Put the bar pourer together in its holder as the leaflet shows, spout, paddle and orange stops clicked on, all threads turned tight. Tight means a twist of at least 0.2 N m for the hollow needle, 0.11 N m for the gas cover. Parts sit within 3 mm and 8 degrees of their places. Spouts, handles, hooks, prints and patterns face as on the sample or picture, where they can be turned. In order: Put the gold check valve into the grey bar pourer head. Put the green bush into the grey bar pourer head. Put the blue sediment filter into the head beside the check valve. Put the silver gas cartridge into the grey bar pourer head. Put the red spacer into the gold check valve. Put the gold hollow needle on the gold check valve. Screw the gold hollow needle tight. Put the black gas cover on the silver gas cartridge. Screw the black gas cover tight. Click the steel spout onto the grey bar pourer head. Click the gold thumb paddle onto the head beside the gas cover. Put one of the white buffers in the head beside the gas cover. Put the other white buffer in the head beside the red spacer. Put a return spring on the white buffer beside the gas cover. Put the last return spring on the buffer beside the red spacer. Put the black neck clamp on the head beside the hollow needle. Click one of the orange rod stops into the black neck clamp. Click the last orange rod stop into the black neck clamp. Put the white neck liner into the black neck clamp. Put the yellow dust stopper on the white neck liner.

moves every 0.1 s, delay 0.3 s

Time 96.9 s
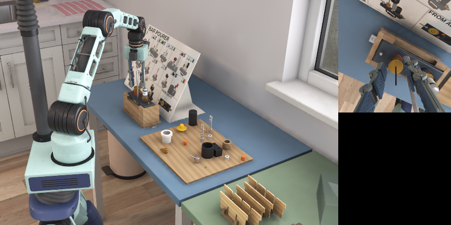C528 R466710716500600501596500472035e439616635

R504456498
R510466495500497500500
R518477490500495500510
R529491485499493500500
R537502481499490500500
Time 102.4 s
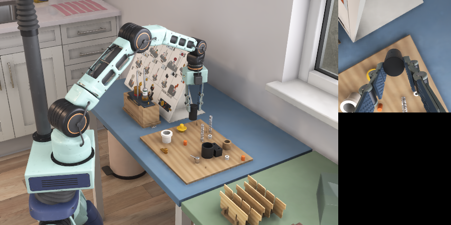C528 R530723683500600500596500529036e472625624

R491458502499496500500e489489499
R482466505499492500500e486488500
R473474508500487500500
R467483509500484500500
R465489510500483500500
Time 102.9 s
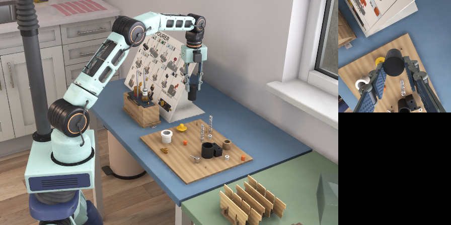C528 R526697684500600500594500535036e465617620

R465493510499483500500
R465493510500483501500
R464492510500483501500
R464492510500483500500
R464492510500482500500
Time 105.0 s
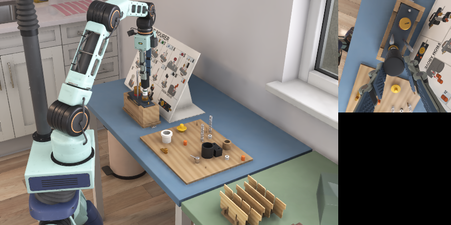C528 R477692698500600500538500592036e447604617

R500513500
R500507500
R500502500
hold
hold
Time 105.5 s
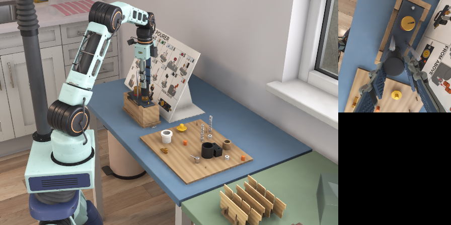C528 R477702698500600500538500592036e448606618

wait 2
R500502500
R500504500
R500505500
R500505500
R500505500
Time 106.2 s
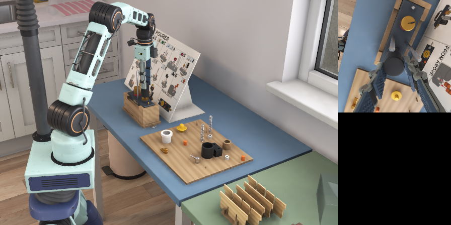C528 R477703698500600500538500592036e448606618

R500505500
R500504500
R500504500
hold
hold
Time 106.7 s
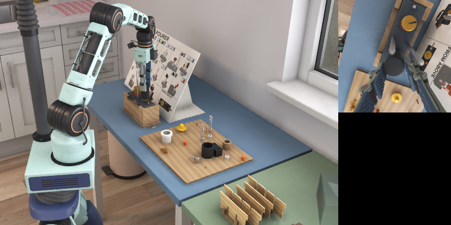C528 R477706697500600500538500592036e449606619

hold
hold
R500501500501503500500
R499501499501519500500e492498502
R499501499500537500500
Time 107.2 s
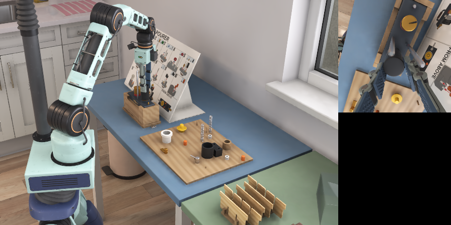C528 R477707698500600500538500592036e449607620

R498501498500545500500
R498501498500546500500
R498501499500546500500
R498501499500546501500
R498501500500546501500
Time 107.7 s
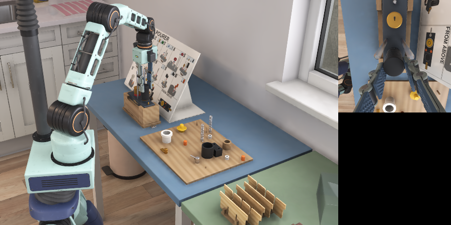C528 R477707697500600500575500566036e445606620

R498501500500541501510
R499501500500510501506
R501501500500478500500
R503500500501463500500
R502499500501460500500
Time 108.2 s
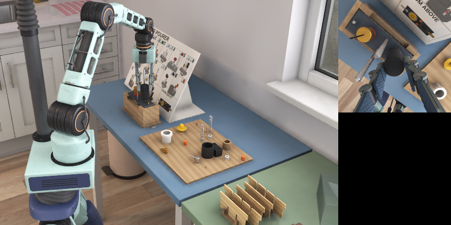C528 R476707697500600500599500487036e440605622

R501499501500460500500
R501500501500460499500e505501500
R502500501500460499500
R501500501500460500500
R501500502500461500500
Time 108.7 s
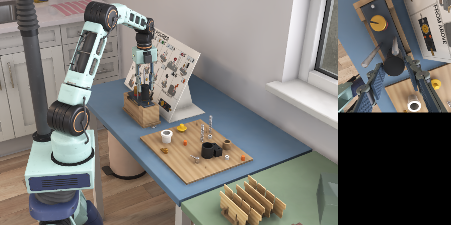C528 R476707697500600500589500546042e444606620

R501500502500467499488
R500500500500498500500
R500500498500531501500
R499500498500547501500
R498500498500550500500
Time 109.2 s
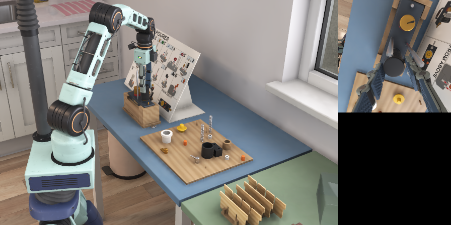C528 R477707698500600500537500593037e448606620

R498500499500550500492
R498500499500549501500
R498500500500549501500
R498500500500543501510e489500505
R499500500500508501505
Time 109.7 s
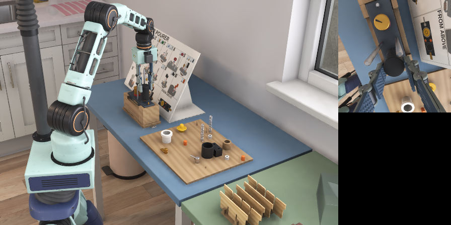C528 R476707697501600500592499540036e444605621

R501500500500471500500
R503500500500454500500
R502500501500450500500
R502500501500450500500
R502500501500451500500
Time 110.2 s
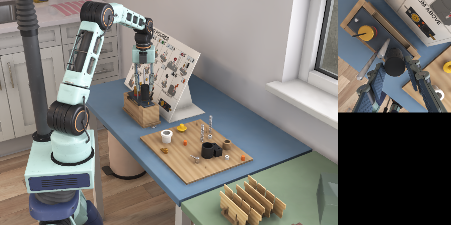C528 R476707697501600500600499508041e441605622

R501500501500451499500
R501500502500457499489
R500500501500492500500
R499501499500530501500
R498501498500547501500e487497503
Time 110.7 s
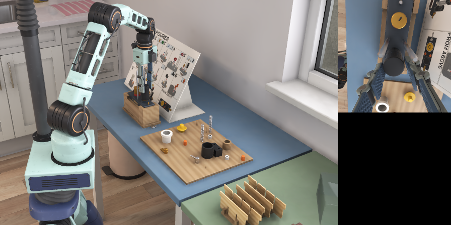C528 R477707697500600500545500589041e448606619

R498501498500550501500
R498501499500549501493
R498501499500549501500
R498501500500550501500
R498501500500543501510
